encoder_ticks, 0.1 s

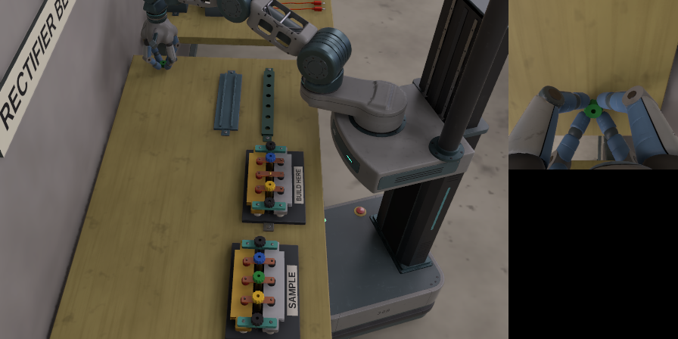R joints 34 11 62 44 0 73 18, 571 -474 29, 0 0 -100, 44 -90 0, 21, tips 0 -20 157, 20 0 157, 0 20 157, -20 0 157. Torso joints 587. Base. Camera 718 978 1122, -20 -64 -75, -96 29 1
2437,2176,2758,2553,2052,2883,2253,21,0,-20,157,20,0,157,0,20,157,-20,0,157,587,0,0,2048

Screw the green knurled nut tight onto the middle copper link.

2436,2176,2720,2563,2052,2910,2237,6,0,-10,152,5,0,149,0,3,149,-5,0,149,587,0,0,2048
